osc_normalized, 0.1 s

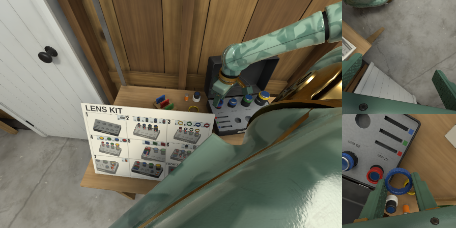R 270 -476 947, 0 0 -100, -10 100 0, 38. L 362 268 1127, 0 1 -100, 30 95 1, 110. Base. Head -42 55. Camera 94 -48 1444, 43 -38 -82, -67 -74 0

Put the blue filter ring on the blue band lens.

[-0.030, -0.124, -0.008, 0.000, 0.000, 0.276, 0.48, 0.000, 0.000, 0.000, 0.000, 0.000, 0.000, -1.00, 0.000, 0.000, 0.000, 0.000, 0.000]
